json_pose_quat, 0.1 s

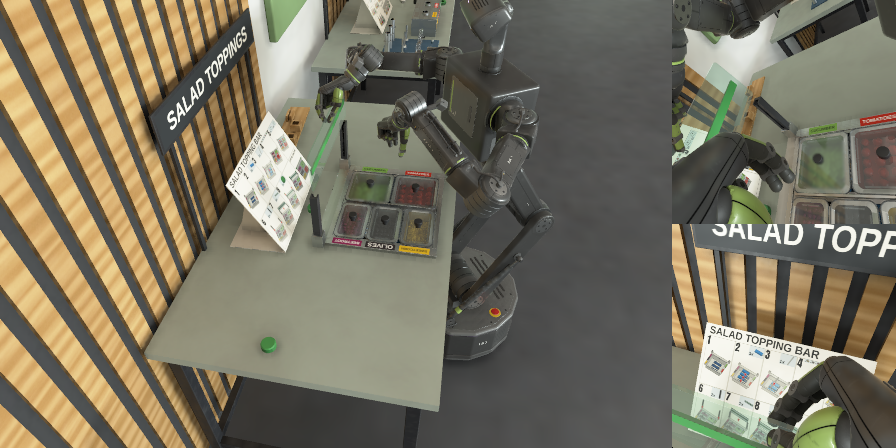R 528 -79 1184, 32 43 -84, 86 -50 8, 0, tips 15 40 124, 22 54 125, 7 53 125, -10 43 56, -22 42 51. L 367 102 1151, 0 0 -100, -2 100 0, 43, tips 15 -18 124, 24 -75 125, 6 -75 126, -10 -40 66, -22 -39 60. Base. Camera 874 1248 2019, -19 -70 -68, -95 30 -5
{"right": {"position": [0.528, -0.079, 1.184], "rotation": [0.106, -0.827, -0.489, -0.258], "gripper": 0.000, "thumb": [0.015, 0.040, 0.124], "index": [0.022, 0.054, 0.125], "middle": [0.007, 0.053, 0.125], "ring": [-0.010, 0.043, 0.056], "little": [-0.022, 0.042, 0.051]}, "left": {"position": [0.367, 0.102, 1.151], "rotation": [0.000, 0.012, -1.000, 0.002], "gripper": 0.043, "thumb": [0.015, -0.018, 0.124], "index": [0.024, -0.075, 0.125], "middle": [0.006, -0.075, 0.126], "ring": [-0.010, -0.040, 0.066], "little": [-0.022, -0.039, 0.060]}, "base": [0.000, 0.000, 0.000]}

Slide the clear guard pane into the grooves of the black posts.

{"right": {"position": [0.528, -0.078, 1.180], "rotation": [0.110, -0.820, -0.500, -0.256], "thumb": [0.023, 0.075, 0.105], "index": [0.019, 0.037, 0.117], "middle": [0.004, 0.036, 0.115]}, "left": {"rotation": [0.000, 0.012, -1.000, 0.001], "gripper": 0.042, "thumb": [0.015, -0.017, 0.124], "little": [-0.021, -0.039, 0.059]}}
